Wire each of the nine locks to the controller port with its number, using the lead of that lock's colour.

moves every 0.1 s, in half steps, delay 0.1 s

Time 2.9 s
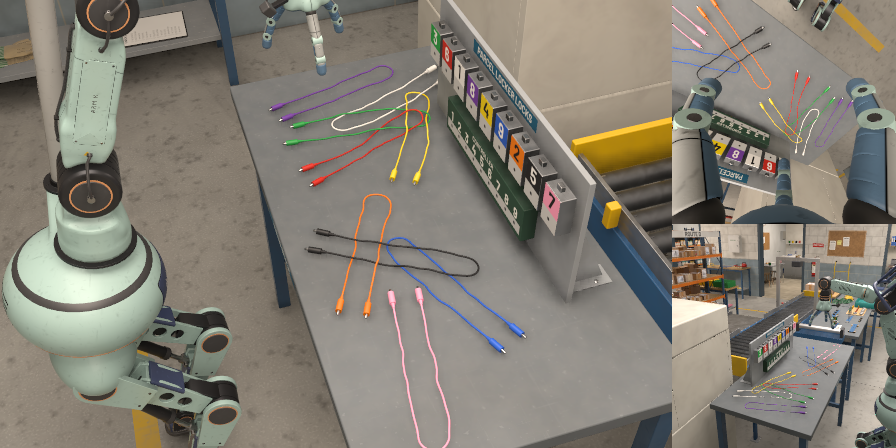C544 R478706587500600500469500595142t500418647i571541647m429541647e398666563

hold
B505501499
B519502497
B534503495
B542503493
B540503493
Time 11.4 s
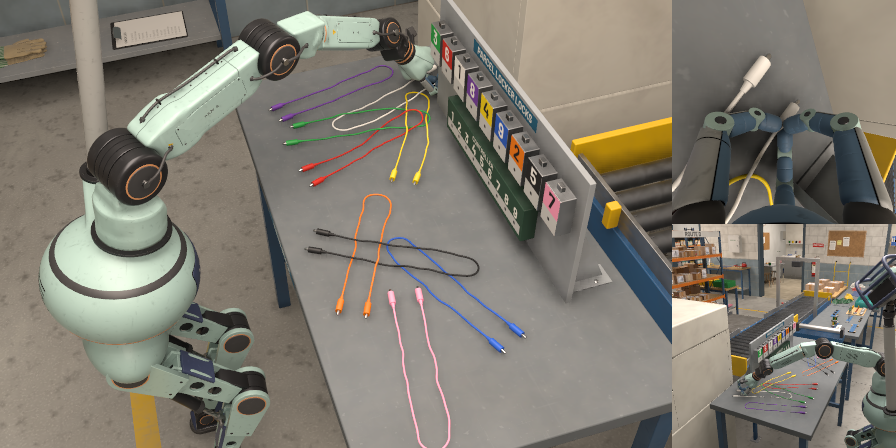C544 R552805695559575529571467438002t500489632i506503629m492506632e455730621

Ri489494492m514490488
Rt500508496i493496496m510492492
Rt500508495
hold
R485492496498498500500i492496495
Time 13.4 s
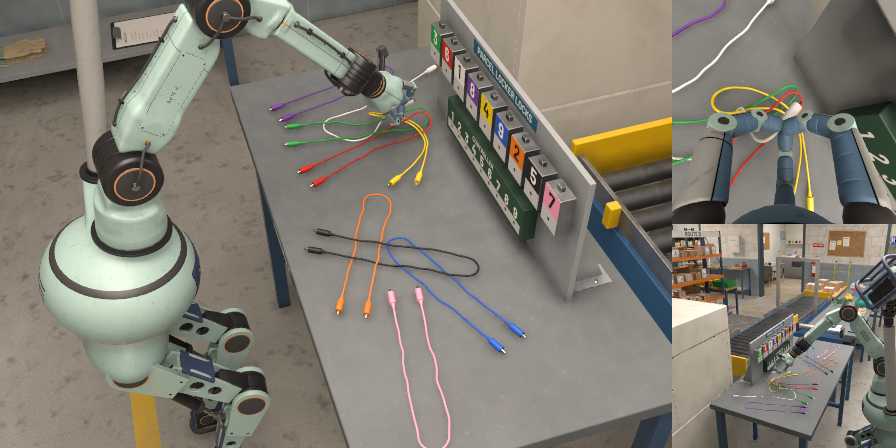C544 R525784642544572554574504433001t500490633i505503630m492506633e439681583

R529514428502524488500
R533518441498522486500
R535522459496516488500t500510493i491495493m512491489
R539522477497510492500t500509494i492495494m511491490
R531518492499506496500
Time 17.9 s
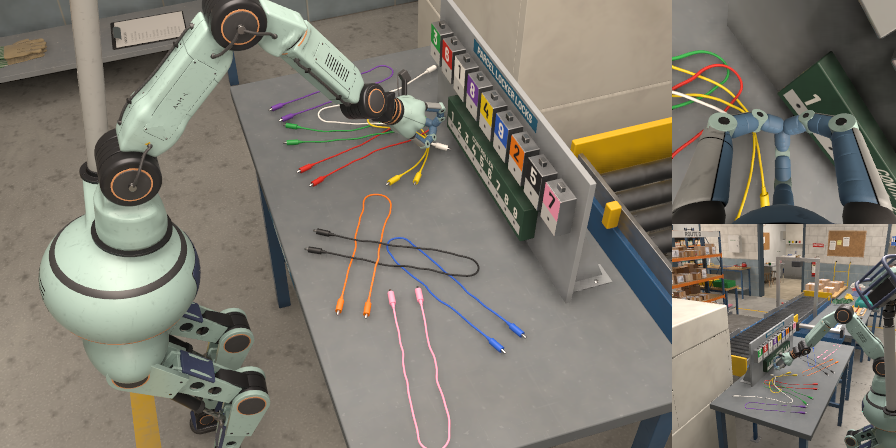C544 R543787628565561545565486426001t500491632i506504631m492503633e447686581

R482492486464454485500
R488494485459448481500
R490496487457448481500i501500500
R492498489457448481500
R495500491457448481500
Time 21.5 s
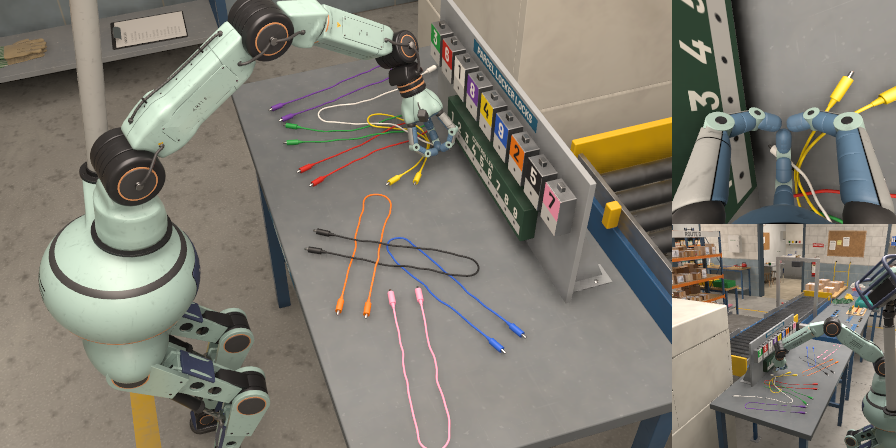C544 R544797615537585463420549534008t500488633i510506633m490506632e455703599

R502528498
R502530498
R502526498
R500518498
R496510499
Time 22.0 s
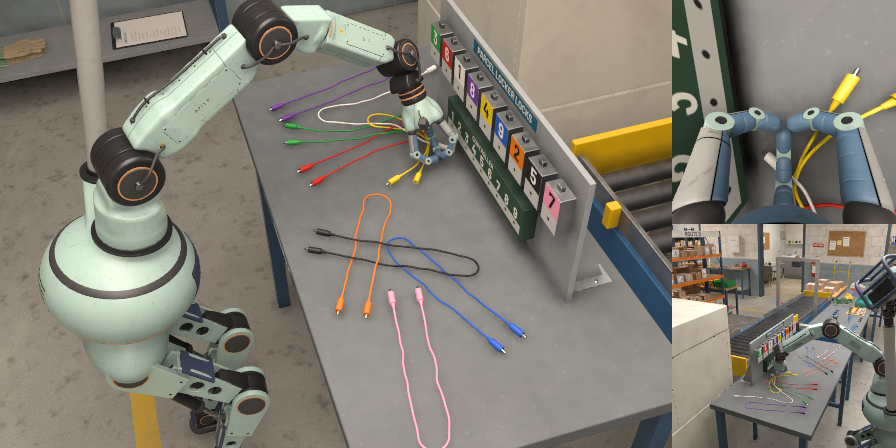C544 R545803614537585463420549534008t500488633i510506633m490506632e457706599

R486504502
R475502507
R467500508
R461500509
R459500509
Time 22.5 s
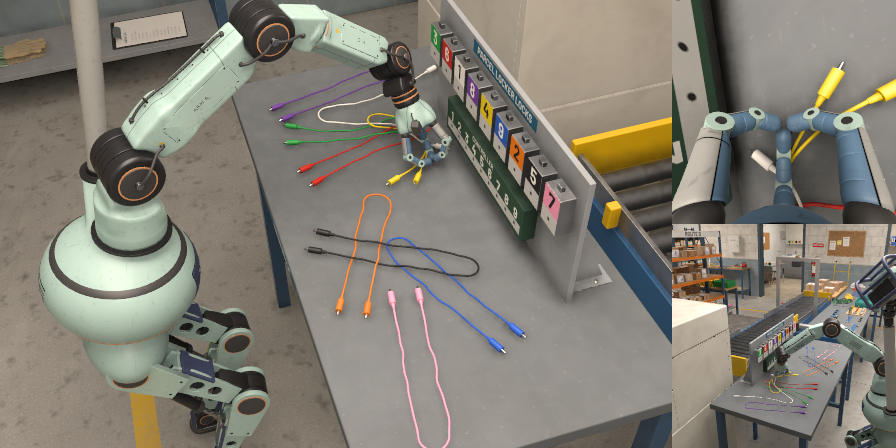C544 R539804615537585463420550534008t500488633i510506633m490506632e454702600

R461500509500500502500
R469500508
R477498507
R490488501
R504478499502502500500t500496500i504502500m496503500
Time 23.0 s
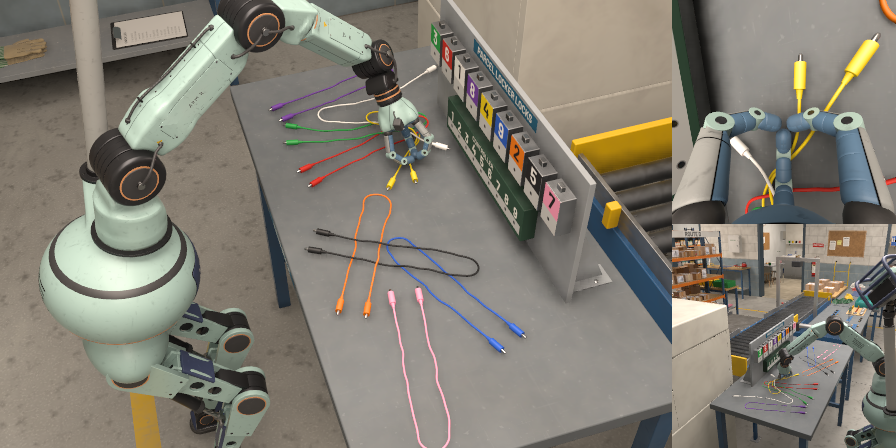C544 R531804618537585463420549534008t500488633i510506633m490505632e451698600

R509472505503506494500
R510470513506512487500m497502500
R516474528508516485500
R526482541508518483500
R534492556508516483500
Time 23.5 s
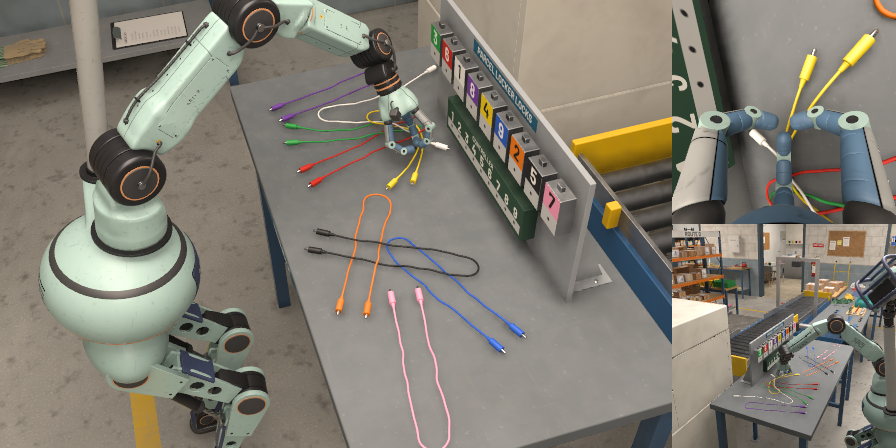C544 R534796622541583463428554544016t500484633i514508633m486508632e450699602

R538498562506514485500
R534502558503508492500
R526504545501502496500
R515502522
R505500507
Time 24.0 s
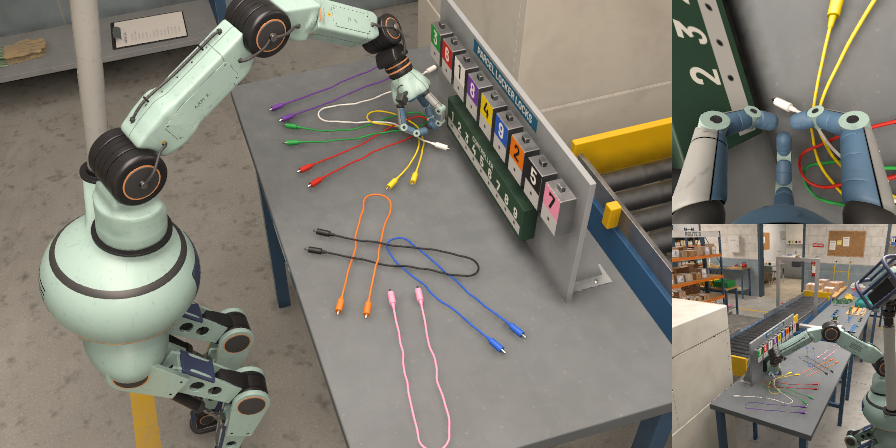C544 R542796635545581462437559551016t500484633i514508633m486508632e453708609

hold
R500500500500500500500
hold
R500502498500498500500
R501504492500488500500
R502506486500478498500
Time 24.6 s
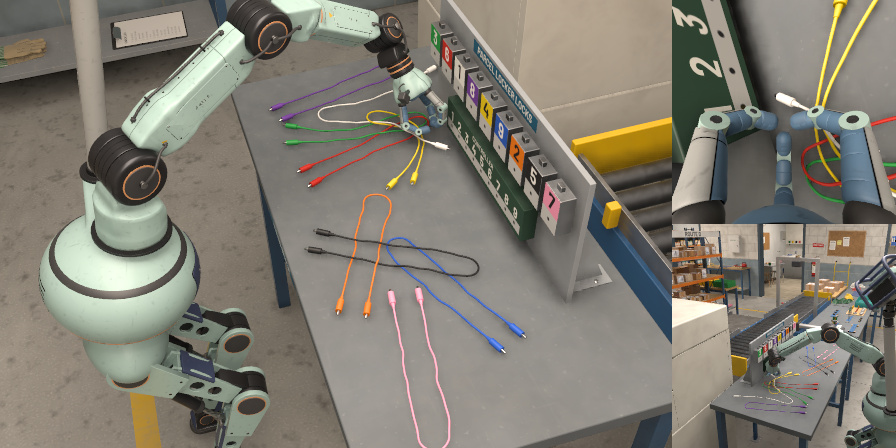C544 R543796635547581464436559549016t500484633i514508633m486508632e453708608

R502506484500472498500
R500510484500470498500
R500514488500468498500
R501516490500470498500
R503516490500472500500
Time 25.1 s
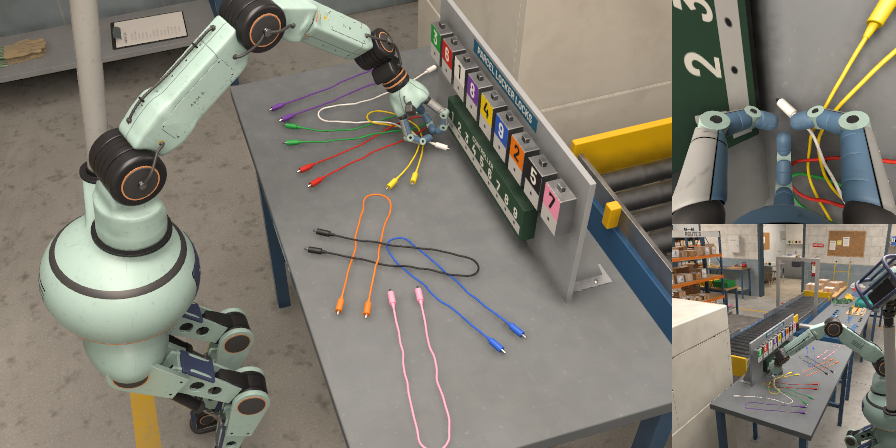C544 R544799632556580477427560531016t500484633i514508633m486508632e451702604

R503516492500474500500
R501516494500476498500
R499516496500480498500
R501514496500482500500
R502512498500486500500
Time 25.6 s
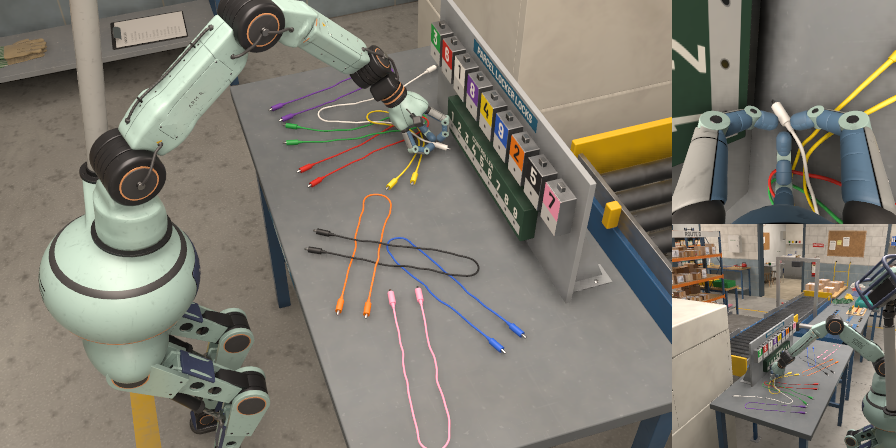C544 R544804631561579490422561513016t500484633i514508633m486508632e452699599

R502510500500492500500
R502508500
hold
R502506500
Ri500501501
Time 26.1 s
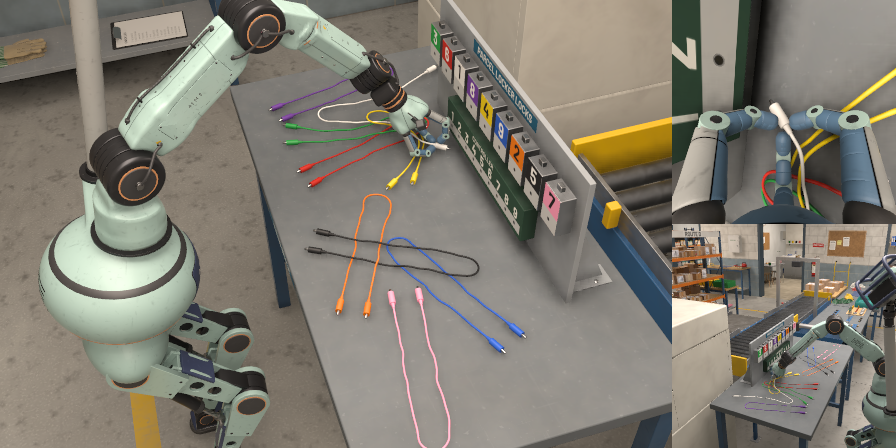C544 R545805631561579492422561510016t500484633i514507632m486507632e452699599

Rt500506500i496499501m504499501
hold
Ri496499500m505498500
Rt500499500i499501500m505497500
Rm505497499
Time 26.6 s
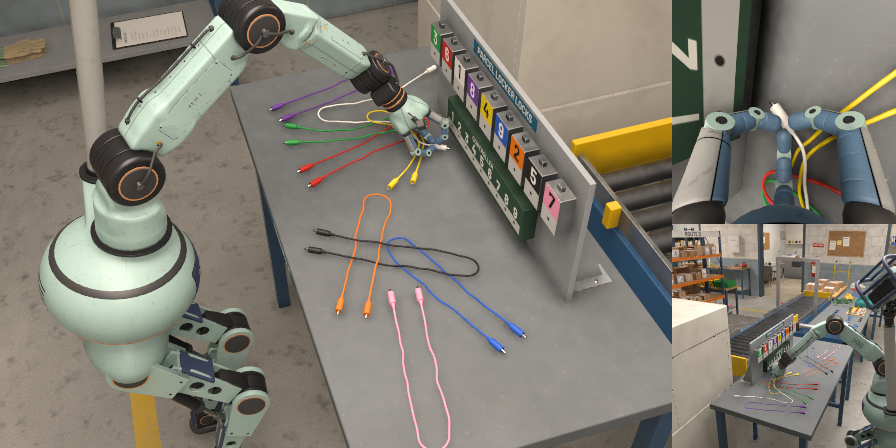C544 R545805630561579492422561510009t500488633i513507633m490506633e452699599

Rt500503498i496498497m503498497
Rt500505497i494498496m504499496
hold
Rt500503499
Ri494498497
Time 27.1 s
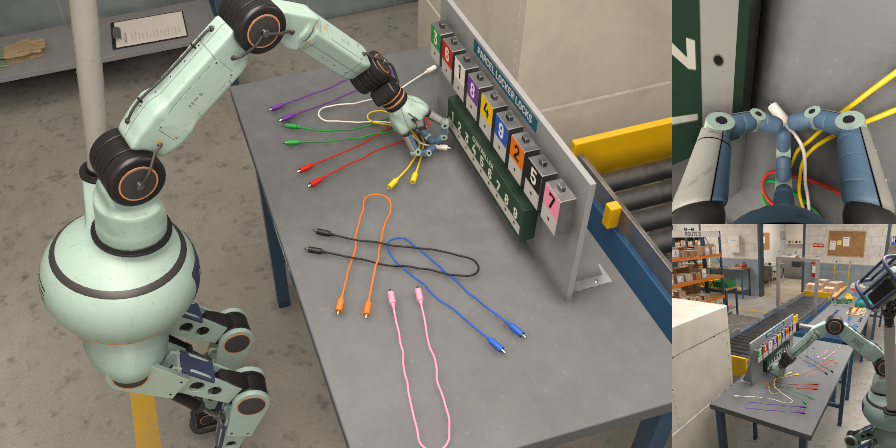C544 R545805630561579492422561510006t500490631i512506632m491504633e452699599

hold
R500502500
R492488497500496498500
R483470492497492496500t500501501m505499496
R476458489491480493500i495498497m506498495
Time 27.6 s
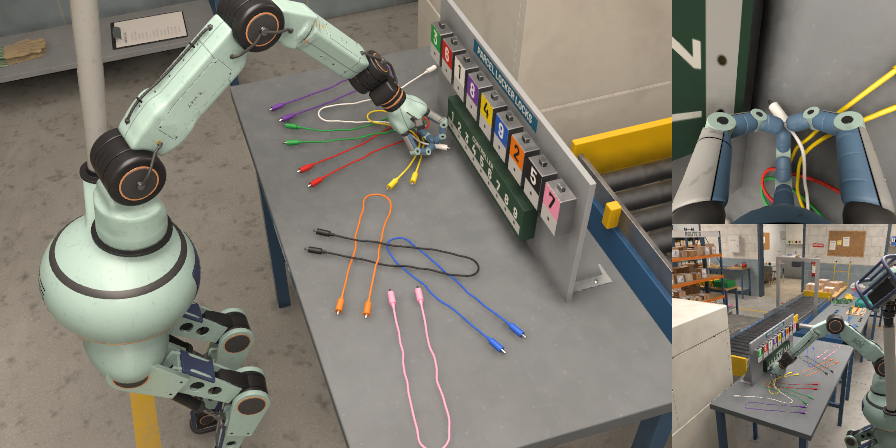C544 R543802630562578494422563507004t500491631i510505632m491504632e450696597

R474454487487470492500t500502499i494497497m506497496
R476458489483466490500t500503498i493497496m507497496
R483466490480464488500t500503498i492497495m508497495
R493476493482468488500t500504498i492497495m509497495
R501482496484474488500i491497494m509496494
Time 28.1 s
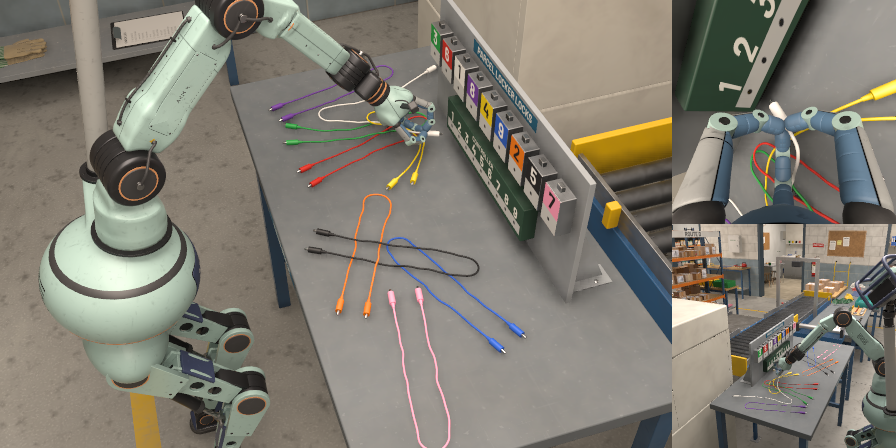C544 R538792627570572501430568477002t500492630i510504632m491503632e443687593

R510490499489482491500t500504498i490496494m510496493
R514496502493490493500t500505497i489495492m511495492
R510498503m512495492
R504500501500498498500t500506497i488495491m513494491
Rt500506496i487494490m513494490
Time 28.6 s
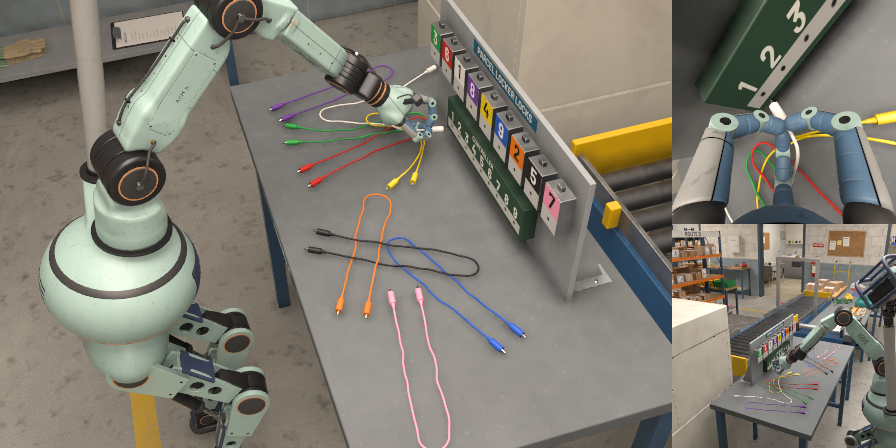C544 R541790628574567505439570464002t500493630i510504632m492503633e443686592

R500500500t500507496i486494490m514493489
Rt500508495i485493489m515493488
R502500500495496495500i485493488
R504502497492492487500m516492487
R504504497492490483500t500509494i484492487
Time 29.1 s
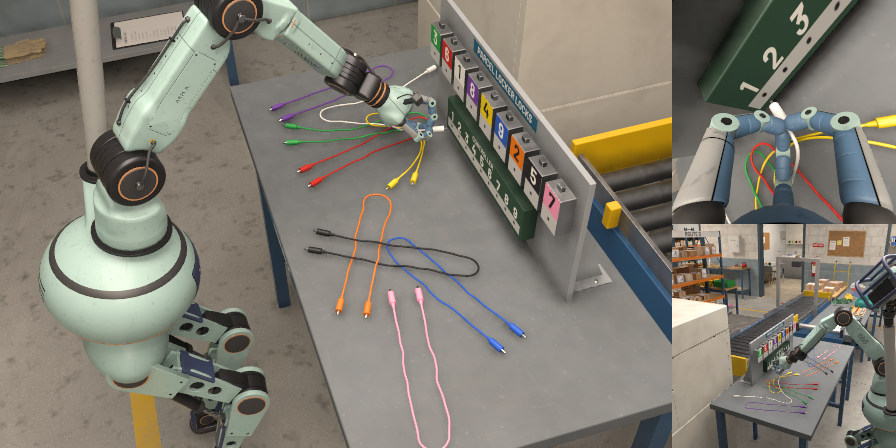C544 R541790627577564505443572460001t500494631i510504633m491504633e443687592

R506504499492490483500m517492486
R506502501492492485500
R504500501492494487500i483492486
R504500501495496493500t500509493m518491485
hold
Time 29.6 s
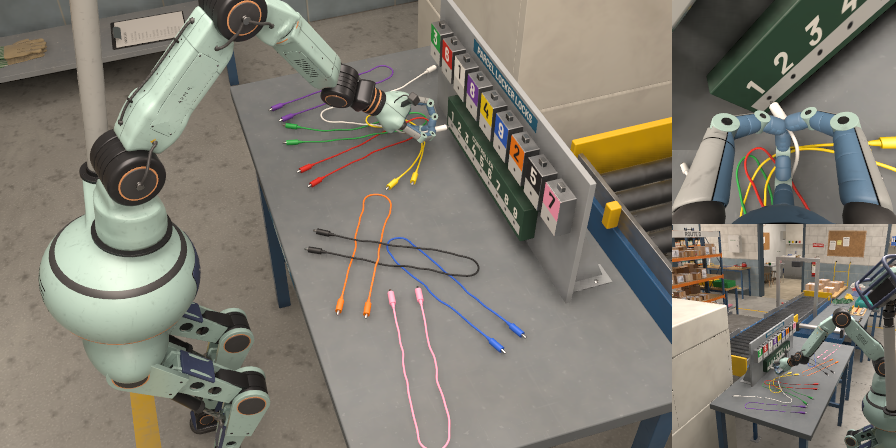C544 R543790628584554506455575451001t500494631i509504633m491504633e445688593

hold
hold
hold
hold
hold
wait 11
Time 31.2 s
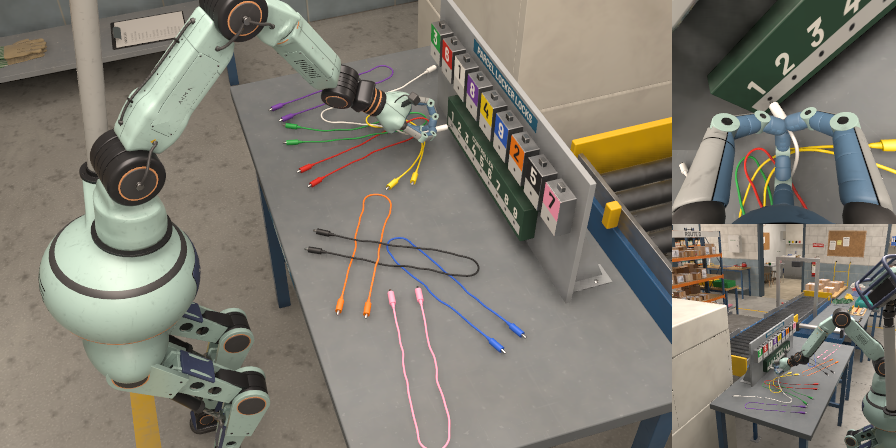C544 R543790628584554506455575451001t500494630i509504633m491503633e445689593

hold
hold
hold
hold
hold
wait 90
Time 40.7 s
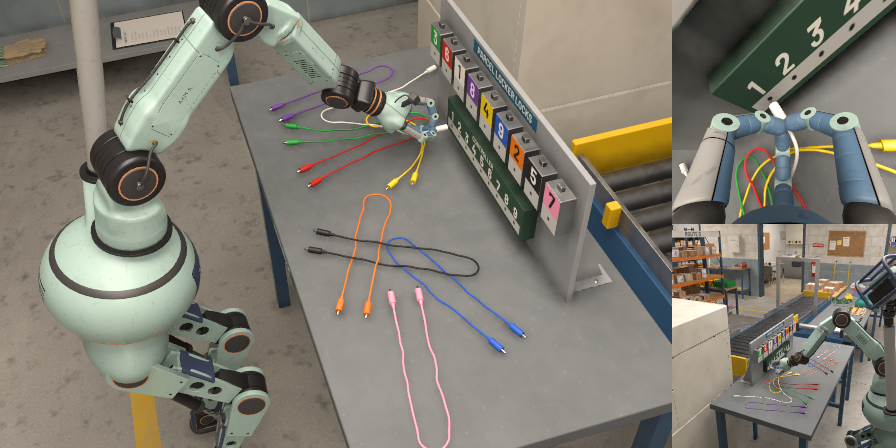C544 R543790628584554506455575451001t500494630i509504633m491503633e445689593

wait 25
R502500500
hold
R504498501
R508498503
R512500502
R517500504
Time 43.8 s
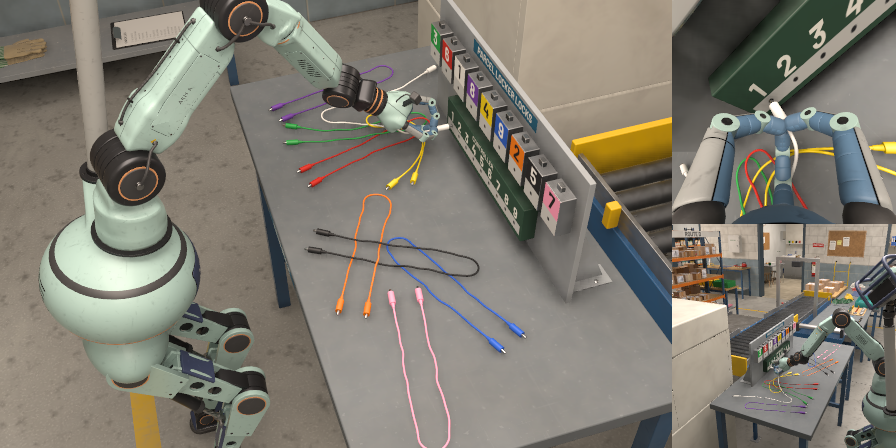C544 R544790628584554506455575451001t500494630i509504633m491503634e445689593

R519498506t500509494
R521498507
R523498507
R521498505
R519500506
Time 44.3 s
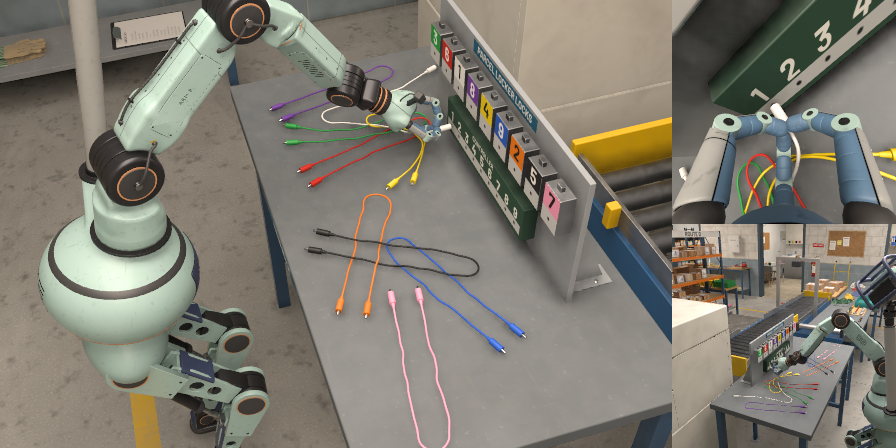C544 R546790628583555506455575451001t500496629i509506633m491505634e446690594

hold
hold
hold
R508502501500500500500t500506496i485490488m517490486
R502502500t500499499i492494493m509495492
R502500500t500491502i502500498m499501497
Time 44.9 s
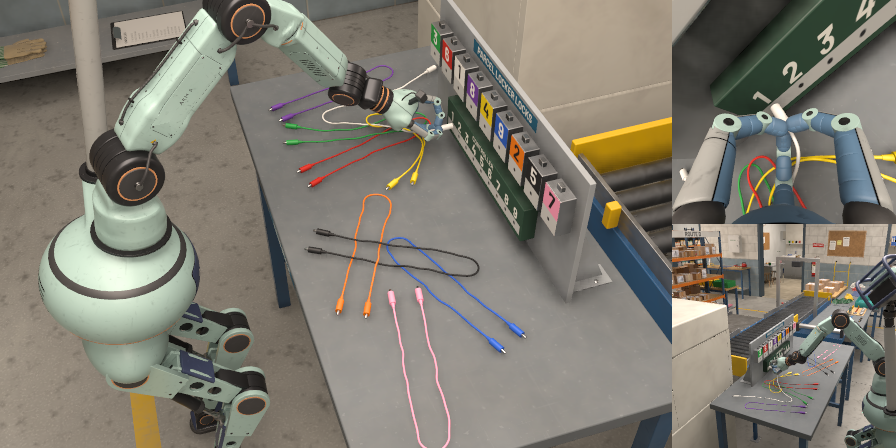C544 R547789629583555506455575451001t500496630i509506633m491505634e447690594

R502496500t500489503i505503500m495504499
R496486499t500490503i506504501m495505500
R490478497m495504501
R481468494i502501500m498501500
R473464491502500500500
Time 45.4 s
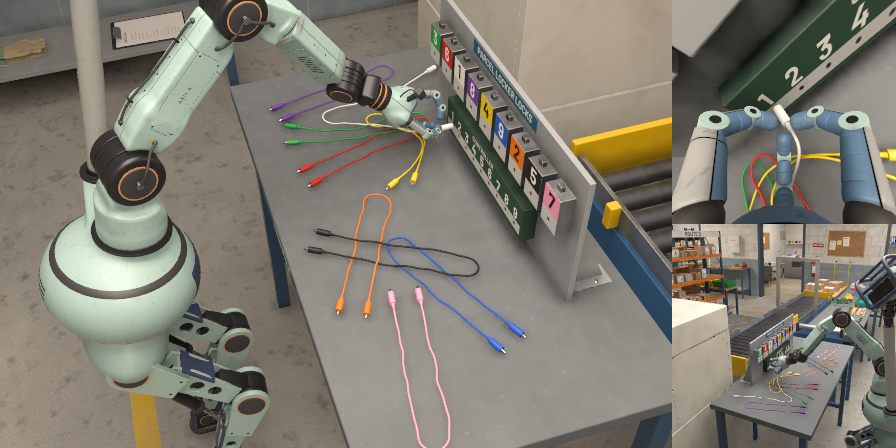C544 R545785628584555506455575451018t500484632i514508633m485509633e444687592

R460464487506504503500m501499500
R449466482511510511500
R447470477523526519500
R452476474533540524500t500501500
R465486478536550526500
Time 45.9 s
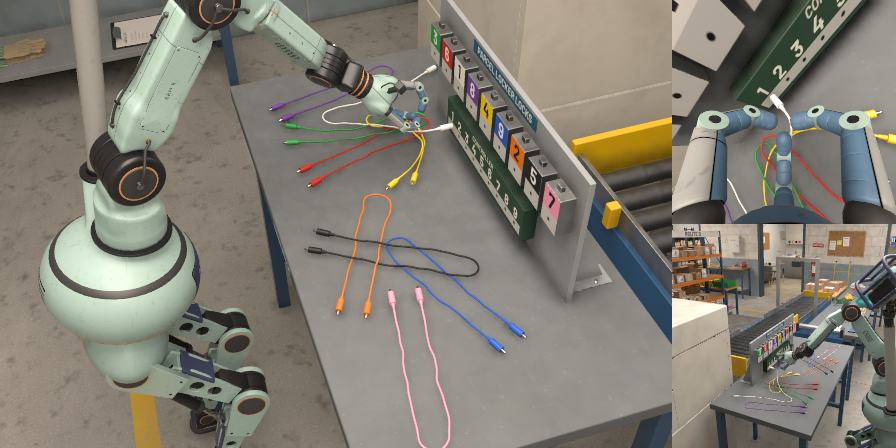C544 R533778623579561503442575468017t500483633i514508632m486508633e435678587

R475494481536554526500
R484500484531556524500
R490504485527558523500
R494508487525562523500
R498512486521562521500
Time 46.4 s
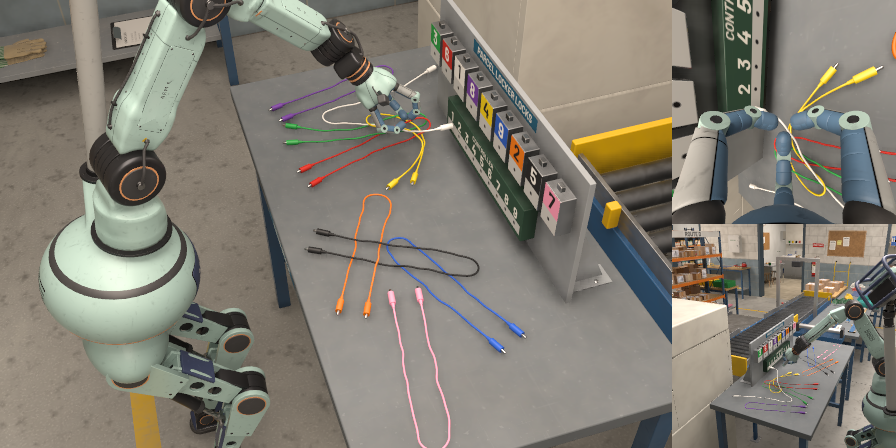C544 R527777618561578488426562526016t500484632i514508632m486508633e431676586

R500514486515564520500
R502516488511566519500
R507518489508568517500
R511522489504566516500
R515528490500566514500
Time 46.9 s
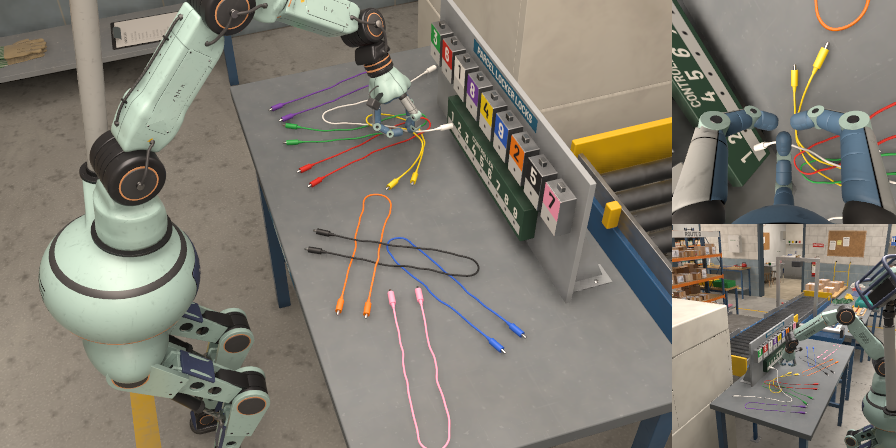C544 R526782614533589470448544573016t500484632i514508632m486508633e440684591

R519534489497566510500
R521538491497562506500
R523540493495552505500
R524542495496534503500
R524540495498518500500
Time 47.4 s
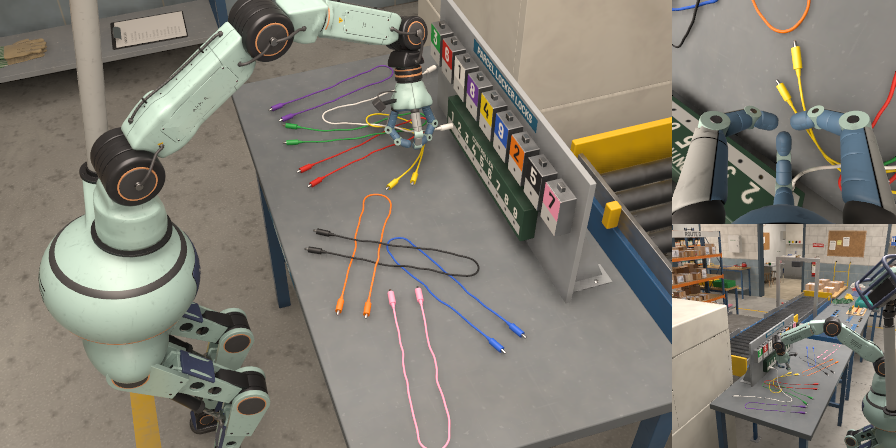C544 R531793612504590457492544590016t500484632i514508632m486508633e458707599

R514522498
hold
R500500500500500500500
hold
hold
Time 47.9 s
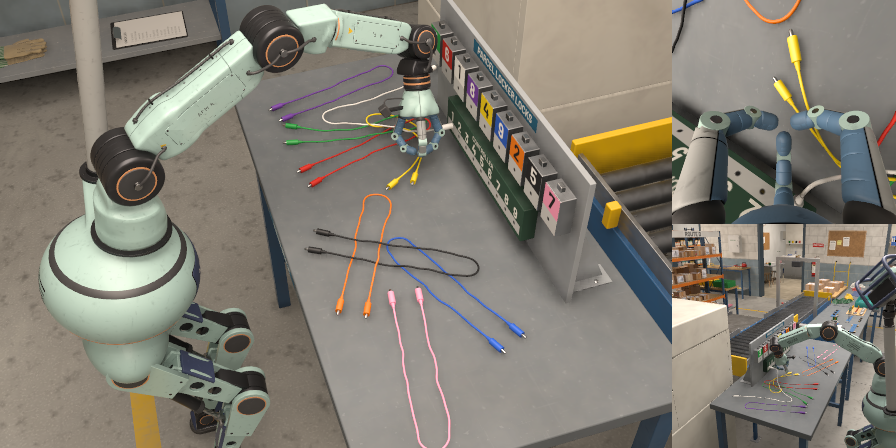C544 R533795611503590456495544590016t500484632i514508632m486508633e460710599

R492514487t500504500i496498500m504498500
R485528476
R487532478500498500500t500501499i499499499m502499499
R492528485t500504497i494496496m506496496
R497522490t500502499i497498498m503498498
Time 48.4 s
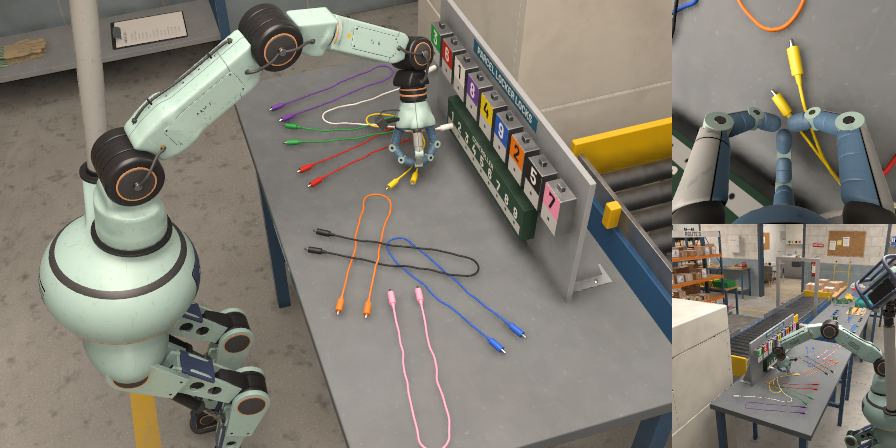C544 R531802607503590456494544590008t500488631i511506631m490506631e460709598

R499516494t500505498i493496496m507496496
R499512496t500507496i491495493m510495493
R497508496t500498502i502502503m497502503
R494504487500494500500
R493500475500488500500
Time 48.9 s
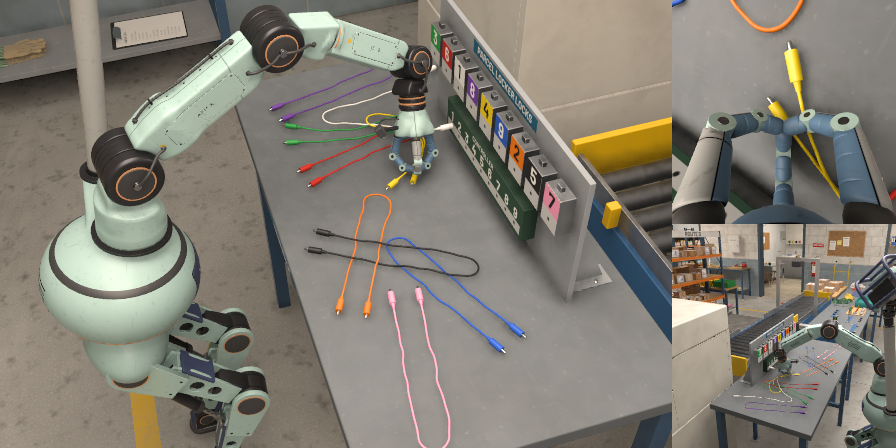C544 R530805606503590456494544590001t500490631i507504630m493503630e460709597

R491502463500484500500i504502503m497503502
R490504457500482500500i504501503m497503502
R490504453500482500500i504501503
R492504453500482502500i503501503m498503503
R494502452498480502500
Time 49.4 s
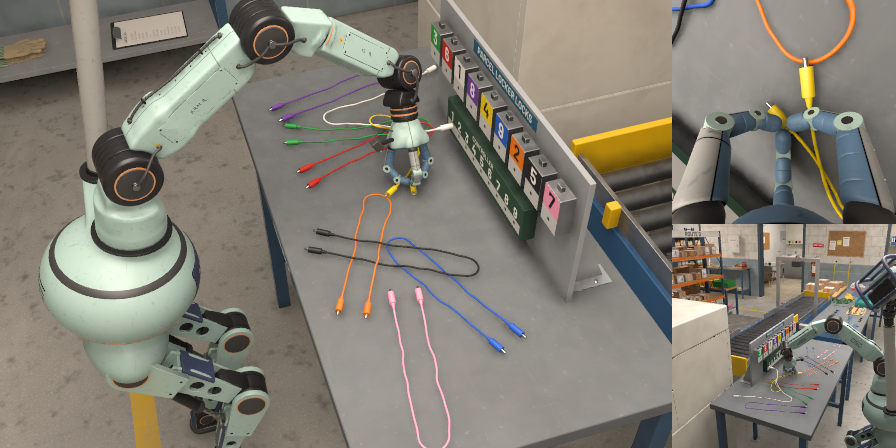C544 R528804596510590457480544588008t500488633i511506633m490505631e457701592

R495502450498480500500m498503504
R496504452500482500500
R498504452500482500500i498499499
R500502454500480500500
R502500453500480500500
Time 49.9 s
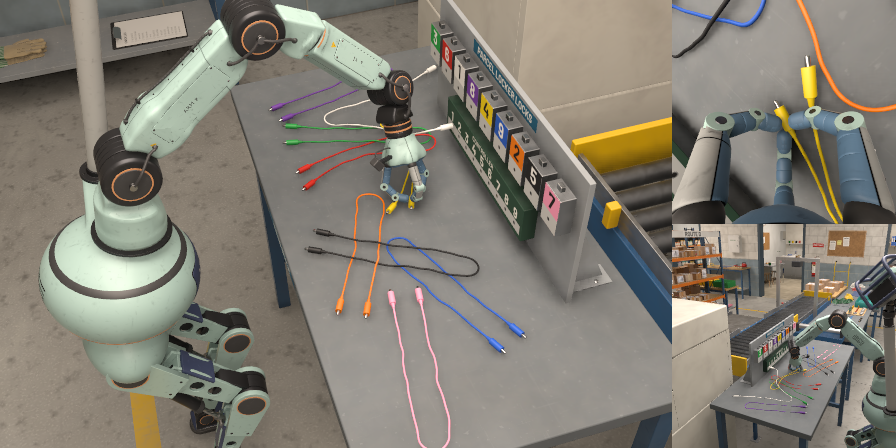C544 R527805582518590460463544582011t500488632i512507634m488508635e453693584

R503500461500484500500i497498498m501500500
R504498471498490500500t500495501i501501498m498502499
R502488488494500499500t500495500
R502478502491512495500i502501498m498502498
R500472518487520494500t500499500m499500499
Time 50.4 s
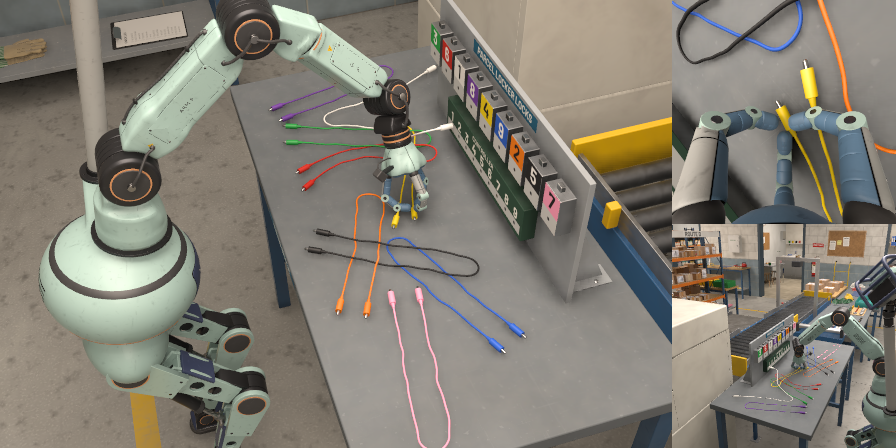C544 R528803576521589459459546579016t500484633i513507632m486509634e452691582

R500472530485522494500i501500500m500499499
R501478538485522494500
R502486542487518496500
R501492536494510497500
R499496526498504498500
